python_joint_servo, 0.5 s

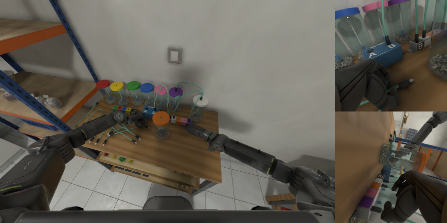R joints 26 51 -64 96 52 7 -66, 529 -152 72, 88 9 -47, -1 98 18, 15, tips 14 20 91, 14 59 91, 5 36 62, -8 34 55, -18 33 50. L joints 51 38 -78 62 108 -30 -16, 579 173 18, -17 -42 -89, -93 37 1, 10, tips 14 -24 91, 14 -56 92, 6 -37 62, -8 -34 56, -18 -33 50. Torso joints 854. Base. Head 0 49. Camera 132 0 671, 66 0 -75, 0 -100 0
right.servo_j([0.455, 0.891, -1.121, 1.676, 0.901, 0.114, -1.157])
right.gripper.move(0.015)
right.move_thumb(0.014, 0.020, 0.091)
right.move_index(0.014, 0.059, 0.091)
right.move_middle(0.005, 0.036, 0.062)
right.move_ring(-0.008, 0.034, 0.055)
right.move_little(-0.018, 0.033, 0.050)
left.servo_j([0.891, 0.669, -1.363, 1.082, 1.890, -0.520, -0.278])
left.gripper.move(0.010)
left.move_thumb(0.014, -0.024, 0.091)
left.move_index(0.014, -0.056, 0.092)
left.move_middle(0.006, -0.037, 0.062)
left.move_ring(-0.008, -0.034, 0.056)
left.move_little(-0.018, -0.033, 0.050)
torso.move(0.854)
base.move(0.000, 0.000, 0.000)
head.move(-0.001, 0.849)

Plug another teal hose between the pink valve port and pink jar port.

right.servo_j([0.458, 0.890, -1.124, 1.673, 0.900, 0.115, -1.155])
right.gripper.move(0.016)
right.move_index(0.013, 0.060, 0.091)
right.move_middle(0.006, 0.036, 0.062)
right.move_little(-0.018, 0.033, 0.049)
left.servo_j([0.889, 0.638, -1.428, 1.059, 1.862, -0.440, -0.253])
left.gripper.move(0.001)
left.move_thumb(0.015, -0.028, 0.091)
left.move_index(0.016, -0.046, 0.092)
left.move_ring(-0.008, -0.033, 0.055)
left.move_little(-0.017, -0.033, 0.050)
head.move(0.001, 0.848)
